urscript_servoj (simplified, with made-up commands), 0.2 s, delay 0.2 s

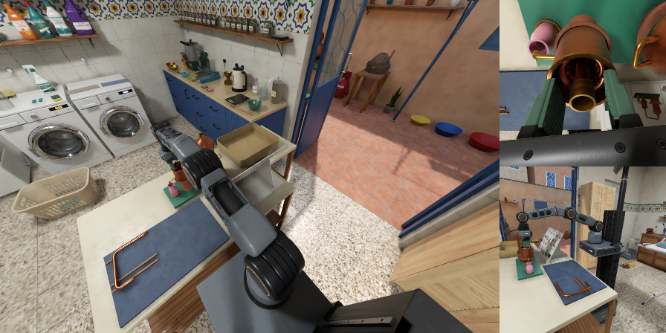R joints -4 64 39 0 78 -8, 690 49 1028, -1 0 -100, 22 -98 0, 44. Torso joints 584. Base. Camera 4 118 1613, 55 -42 -72, -61 -80 0
servoj([-0.0777, 1.1161, 0.6747, -0.0002, 1.3572, -0.1397])
rq_move(137)
set_torso([0.584])
set_base([0.000, 0.000, 0.0000])

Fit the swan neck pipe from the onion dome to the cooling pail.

servoj([-0.1007, 1.0688, 0.6477, -0.0009, 1.4427, -0.1687])
rq_move(175)
set_base([0.000, 0.000, -0.0003])
